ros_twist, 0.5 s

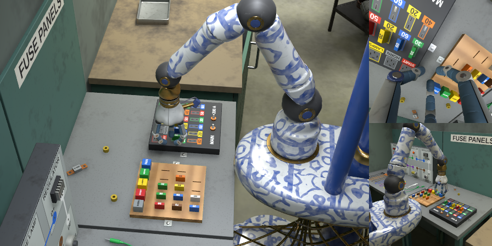R 438 31 88, -2 1 -100, -12 99 1, 26, tips 0 -21 147, 18 11 146, -18 10 147. Base. Camera 181 1155 1212, 14 -72 -68, -98 -20 1

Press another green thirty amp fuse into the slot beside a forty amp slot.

twist: {linear: {x: -0.009, y: 0.229, z: -0.007}, angular: {x: 0.00, y: -0.02, z: 0.00}}
gripper: {position: 0.027}
thumb: {thumb_x: 0.000, thumb_y: 0.000, thumb_z: 0.000}
index: {index_x: 0.000, index_y: 0.000, index_z: 0.000}
middle: {middle_x: 0.000, middle_y: 0.000, middle_z: 0.000}
cmd_vel: {linear: {x: 0.000, y: 0.000}, angular: {z: 0.000}}
